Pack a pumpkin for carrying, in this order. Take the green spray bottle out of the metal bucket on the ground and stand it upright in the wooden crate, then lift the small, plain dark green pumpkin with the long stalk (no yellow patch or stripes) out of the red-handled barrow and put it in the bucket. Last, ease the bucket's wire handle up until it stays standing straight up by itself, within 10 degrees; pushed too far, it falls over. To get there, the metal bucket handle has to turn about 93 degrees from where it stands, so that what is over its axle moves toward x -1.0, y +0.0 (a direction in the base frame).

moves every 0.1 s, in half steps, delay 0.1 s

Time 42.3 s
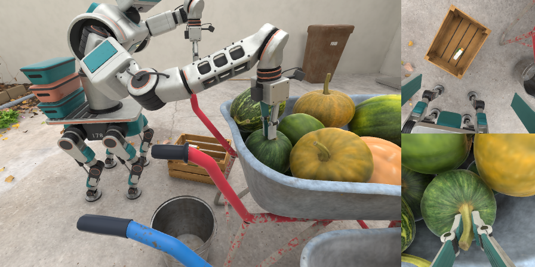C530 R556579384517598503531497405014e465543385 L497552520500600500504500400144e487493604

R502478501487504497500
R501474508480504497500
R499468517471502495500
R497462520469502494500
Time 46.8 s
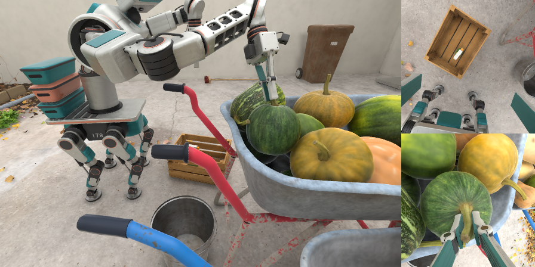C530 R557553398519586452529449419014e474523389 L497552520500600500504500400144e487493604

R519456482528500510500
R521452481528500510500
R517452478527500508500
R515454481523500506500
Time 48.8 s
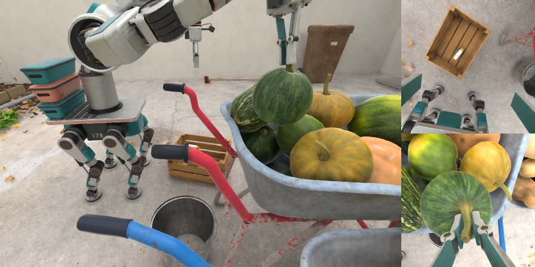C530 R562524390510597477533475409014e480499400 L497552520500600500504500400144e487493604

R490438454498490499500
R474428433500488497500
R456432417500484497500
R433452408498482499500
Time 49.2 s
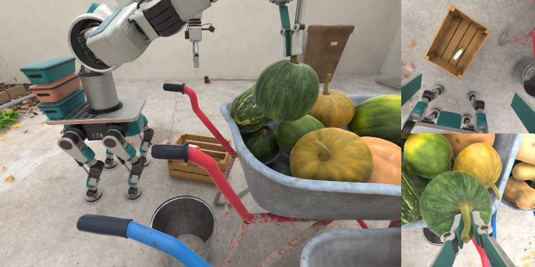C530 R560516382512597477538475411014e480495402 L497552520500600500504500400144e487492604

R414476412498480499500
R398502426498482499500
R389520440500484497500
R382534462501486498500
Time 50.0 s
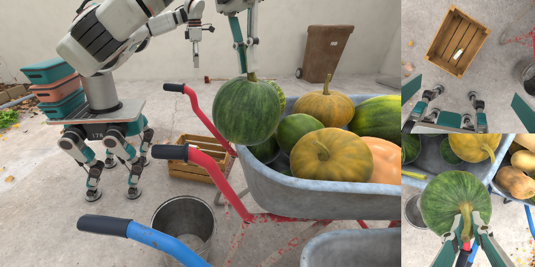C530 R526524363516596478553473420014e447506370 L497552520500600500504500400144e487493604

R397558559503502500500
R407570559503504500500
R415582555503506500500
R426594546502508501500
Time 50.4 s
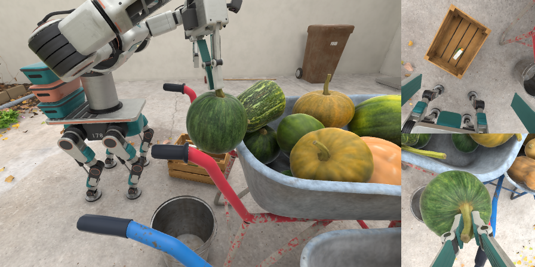C530 R509536372517596478552473419014e429512362 L497552520500600500504500400144e487493604

R432600538503508502500
R440606531502508504500
R445608528502508501500
R449612523502508501500
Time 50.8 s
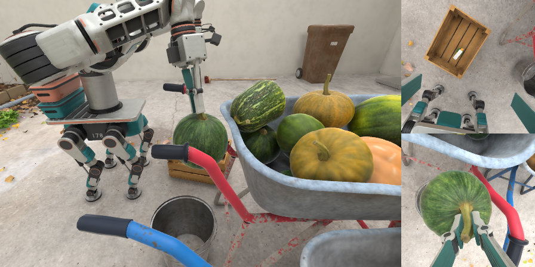C530 R498556378515596478549474417014e415516359 L497552520500600500504500400144e487493604

R452612518502508501500
R458614515502508501500e458508498
R462614513500508500500e467510499
R464616513500508500500
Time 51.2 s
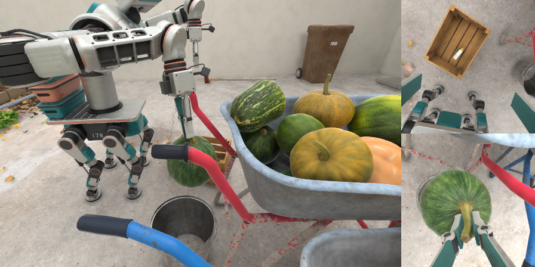C530 R490578380514596478546474415014e405518359 L497552520500600500504500400144e487493604

R464616513
R467618512502506501500
R470618509502506501500
R473616509502506501500
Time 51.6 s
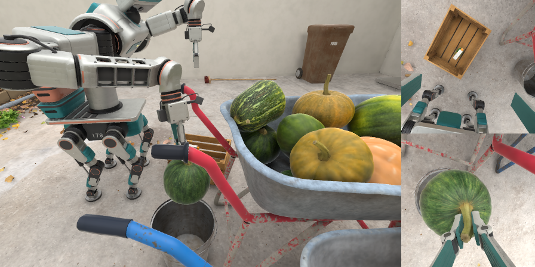C530 R485600382514596477543473413014e403519359 L497552520500600500504500400144e487493604

R477614507
R479600507500504500500
R485582506
R489556504
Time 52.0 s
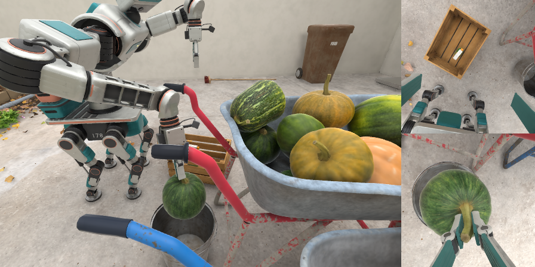C530 R481622383513596477541474412014e407520359 L497552520500600500504500400144e487493604

R495532503
R496510502
R498496503500502500500
hold
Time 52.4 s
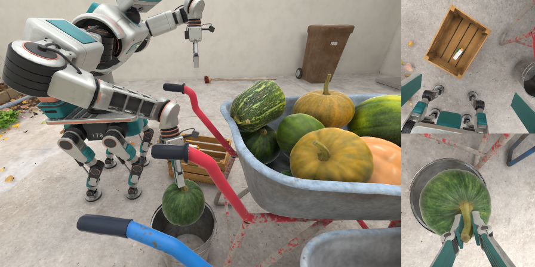C530 R480629383512597477540474412014e412522359 L497552520500600500504500400144e487493604

hold
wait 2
R499486502
R499484502
hold
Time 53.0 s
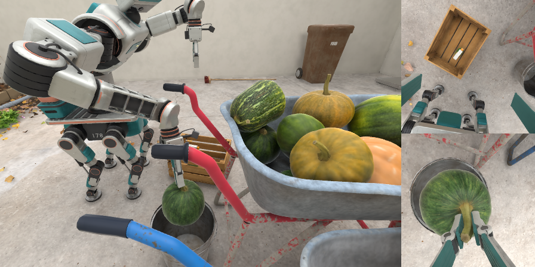C530 R480629383512597477540474412014e412522359 L497552520500600500504500400144e487493604

hold
hold
R499486502
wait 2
R499498502
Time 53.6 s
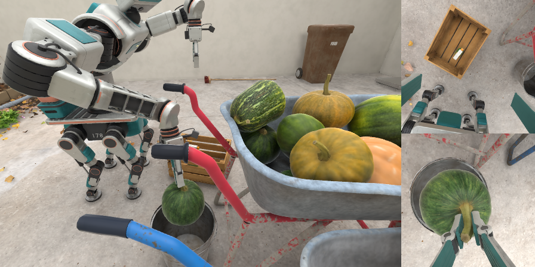C530 R480629383512597477540474412014e412522359 L497552520500600500504500400144e487493604

R499516502
R496548502
R494576501
R496598502
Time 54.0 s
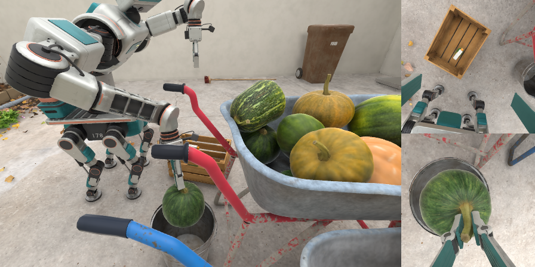C530 R480634383513597477539474412014e414523359 L497552520500600500504500400144e487493604

R496612502e578542518
R499618502
R499618502
R500616500
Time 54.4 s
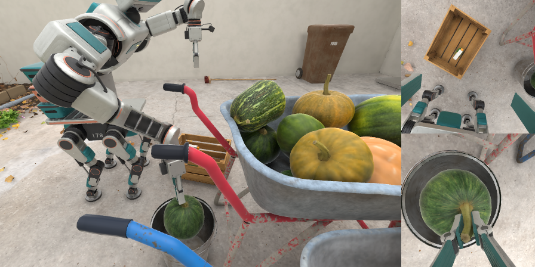C530 R480655383513597477540474412014e426530362 L497552520500600500504500400144e487492604

R496618502
R498616503
R498612503
R498594503e548572546
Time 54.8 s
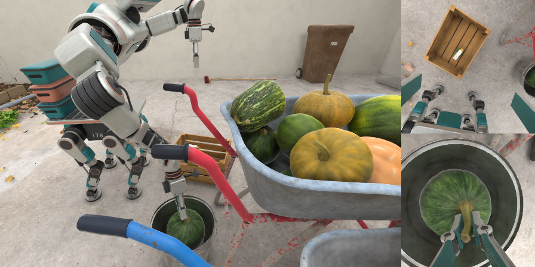C530 R480678383513597477540474412014e439542368 L497552520500600500504500400144e487492604

R497574500
R498548499
R498530499
R497520500
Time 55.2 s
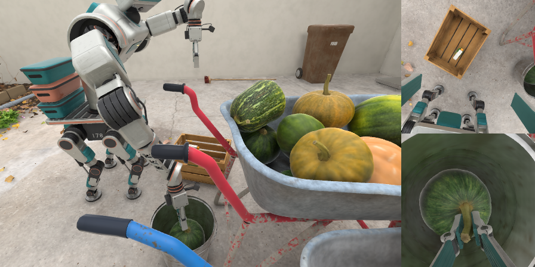C530 R480694383513597478539474412014e446554376 L497552520500600500504500400144e487492604

R499514502
R500510500
R498506499
hold
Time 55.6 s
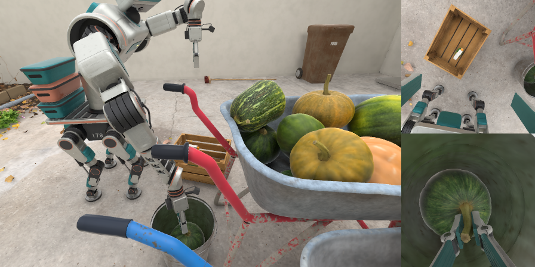C530 R479700383512597477540474412014e447558378 L497552520500600500504500400144e487492604

hold
hold
hold
hold
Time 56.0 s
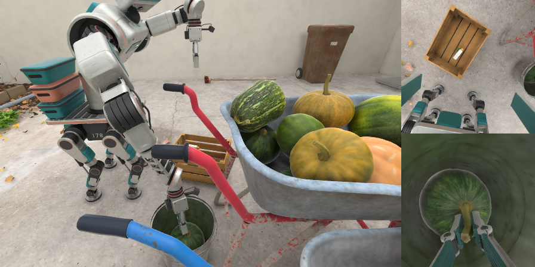C530 R479700383513597478539474412014e447558379 L497552520500600500504500400144e487493604

R502508501499500502540
R503508500499500502540
R502508501500500500540
R500502497500500500524
hold
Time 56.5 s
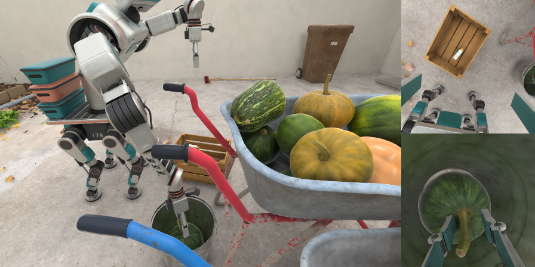C530 R479701383512597477540474412054e448559379 L497552520500600500504500400144e487493604

hold
hold
hold
hold
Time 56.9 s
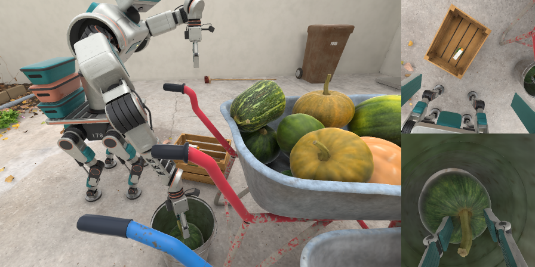C530 R479701383512597478540475412056e447559379 L497552520500600500504500400144e487493604

hold
R502500501
R503502500
hold
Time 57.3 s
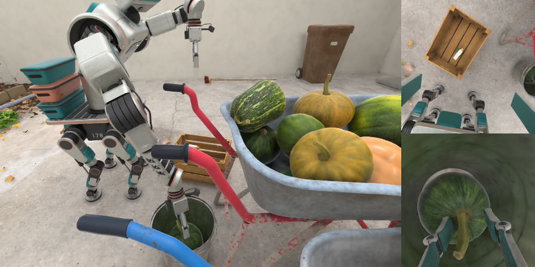C530 R479701383512597478540475412056e447559379 L497552520500600500504500400144e487493604

hold
hold
R502484501
R500466503
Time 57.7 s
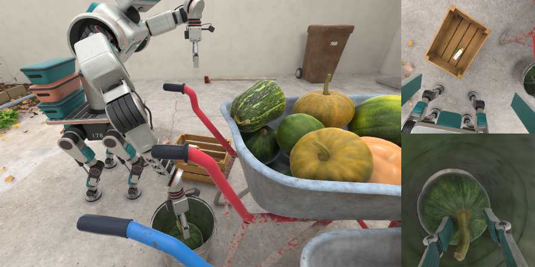C530 R480701383512597477540475412056e448559380 L497552520500600500504500400144e487492604

R503432505498502499500
R503406512497504498500
R505386529497508495500
R507382549496512492500
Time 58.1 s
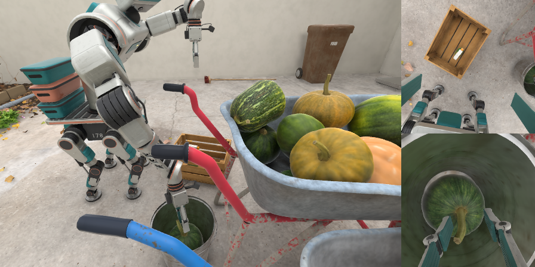C530 R480689384513596476538473412056e445552375 L497552520500600500504500400144e487492604

R514396575493518487500
R518416599489526481500
R521442619487532477500e543528529
R523458628487536474500e563550550
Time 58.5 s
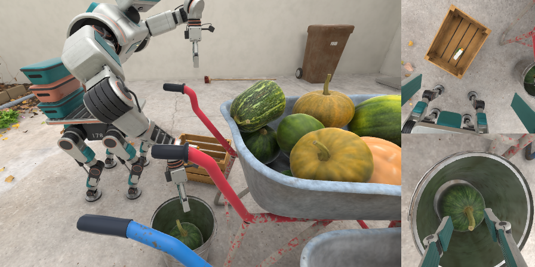C530 R482672398518594470525467409056e442545370 L497552520500600500504500400144e487492604

R523468628487538474500e570562566
R522468620487538474500e570566576
R520470600487540477500
R519476579488542480500
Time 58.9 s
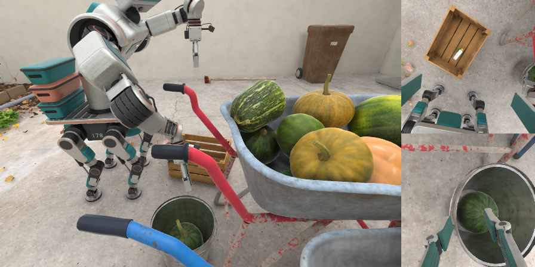C530 R486666419523588459499458409056e452554380 L497552520500600500504500400144e487492603

R523486554487544482500
R524494537487544482500
R525506520488540483500
R526518506488536483500
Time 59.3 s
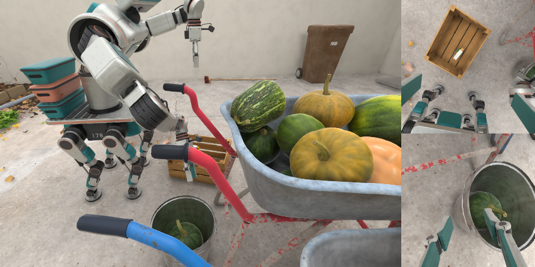C530 R489664428521582447471453416056e461563392 L497552520500600500504500400144e487492604

R525536484491528485500
R524550470493520489500
R517550465
R512540472500504497500
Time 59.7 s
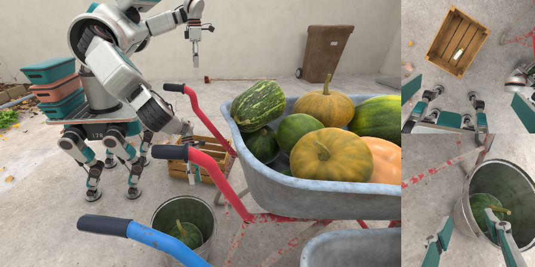C530 R494670425517578439454452425056e463569399 L497552520500600500504500400144e487492604

R506524482
hold
hold
hold
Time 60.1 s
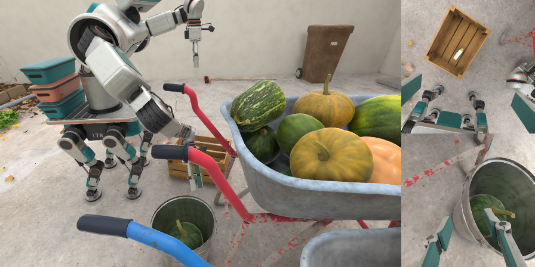C530 R495674422517577439453452426056e462571400 L497552520500600500504500400144e487492604

hold
hold
R498500499
R497502500
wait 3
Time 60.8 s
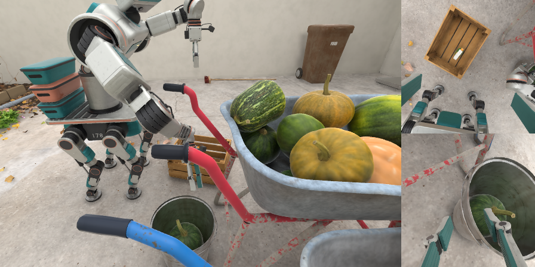C530 R494675422518578439454452425056e462571400 L497552520500600500504500400144e487492604

R502510491
R504520482
R506538469
R508548461e496508505
